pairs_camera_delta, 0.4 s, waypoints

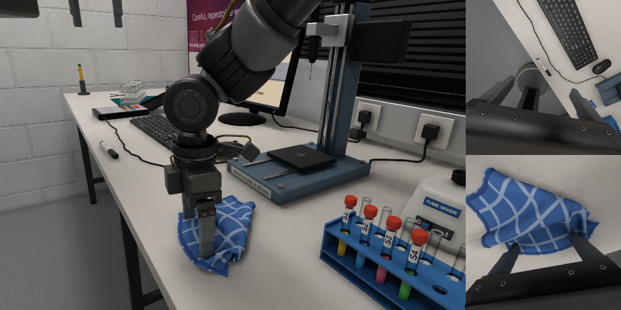R -59 121 471, -2 93 35, 37 34 -87, 99. L -354 -348 751, -2 94 35, 98 10 -19, 110. Camera 295, 2 -94 -35

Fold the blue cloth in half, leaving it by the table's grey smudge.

R: position x=+4 y=+3 z=+1 rotation rx=-0.4 ry=+16.9 rz=+6.5 | L: position x=+1 y=+0 z=+0
